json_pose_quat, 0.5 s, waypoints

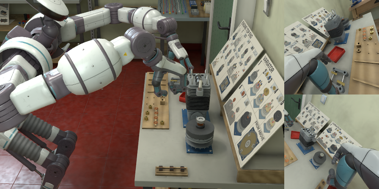R 719 -444 286, 0 0 -100, 94 34 0, 8, tips 24 38 133, 26 79 135, 8 54 93. L 775 185 74, 0 0 -100, -67 74 0, 119, tips 21 12 152, 30 -127 155, 6 -129 155. Base. Camera 686 -1513 896, -5 87 -49, 100 5 -1
{"right": {"position": [0.719, -0.444, 0.286], "rotation": [0.000, 0.574, 0.819, 0.001], "gripper": 0.008, "thumb": [0.024, 0.038, 0.133], "index": [0.026, 0.079, 0.135], "middle": [0.008, 0.054, 0.093]}, "left": {"position": [0.775, 0.185, 0.074], "rotation": [0.003, -0.359, 0.933, 0.000], "gripper": 0.119, "thumb": [0.021, 0.012, 0.152], "index": [0.030, -0.127, 0.155], "middle": [0.006, -0.129, 0.155]}, "base": [0.000, 0.000, 0.000]}

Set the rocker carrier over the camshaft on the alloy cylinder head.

{"right": {"index": [0.026, 0.078, 0.136], "middle": [0.009, 0.054, 0.093]}, "left": {"position": [0.774, 0.183, 0.019], "rotation": [-0.001, -0.359, 0.933, 0.003], "thumb": [0.021, 0.013, 0.153], "index": [0.030, -0.128, 0.155], "middle": [0.006, -0.128, 0.155]}}
